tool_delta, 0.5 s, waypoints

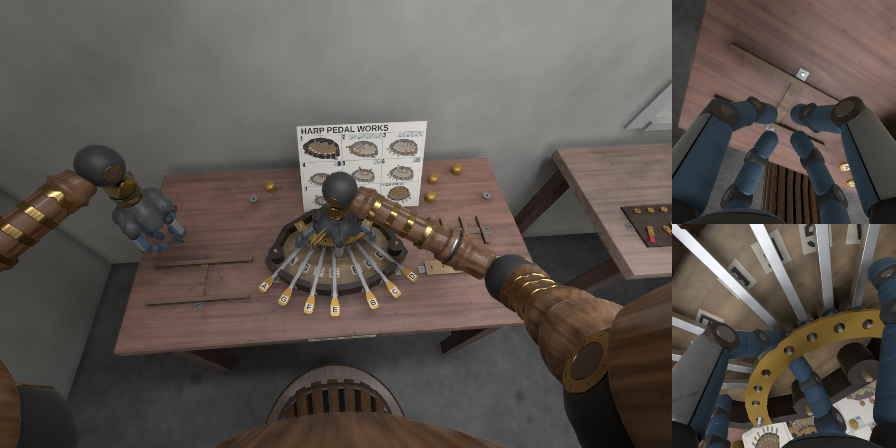R 2 839 456, -3 100 7, -10 -7 99, 22, tips 0 -21 178, 116 0 177, 0 21 178, -116 0 177. L -458 736 413, 0 100 0, 22 0 98, 27, tips 0 23 179, 23 0 179, 0 -23 178, -24 0 179. Base. Head -4 58. Camera 933, 0 85 53, 100 0 0

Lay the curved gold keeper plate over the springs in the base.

R500500500500500500506t500497500i500500499m500503500r500500500 L500500500500500500501t500499500i500500499m500500500r501500500 B500500500
